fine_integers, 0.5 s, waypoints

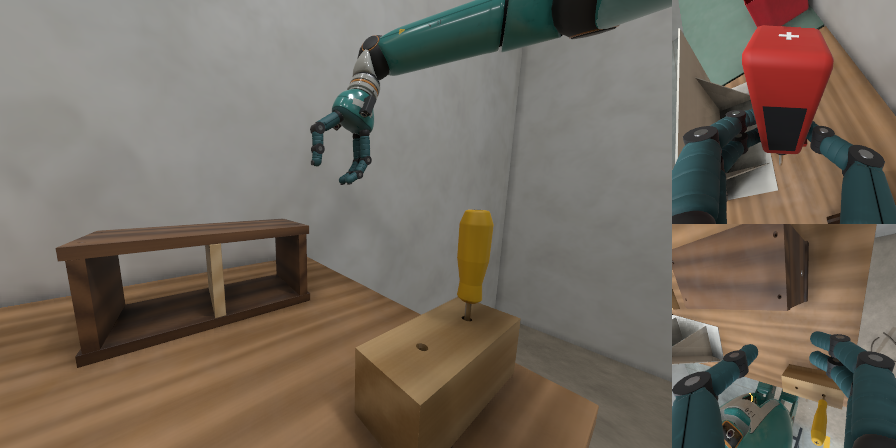R 531 -290 260, 2 42 -91, -2 -91 -42, 54, tips 0 -36 145, 12 35 147, -12 35 147. L 611 282 290, 2 63 -78, 86 -41 -31, 35, tips 0 25 145, 12 -27 146, -12 -27 146. Base. Camera 176 -52 215, 82 -56 -14, -56 -83 0
53140,-29014,25997,-27129,363,-209,5388,0,-3606,14517,1152,3501,14653,-1151,3483,14661,61094,28215,29034,-21991,-12326,-4655,3512,0,2545,14464,1151,-2681,14628,-1151,-2673,14613,0,0,0

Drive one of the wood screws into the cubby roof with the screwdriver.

53110,-29024,26015,-27128,361,-210,5407,0,-3636,14521,1152,3557,14666,-1151,3519,14665,65001,40499,26749,-16488,-15595,-8822,2023,0,-895,12851,1152,290,13518,-1151,385,13342,-3,-2,0
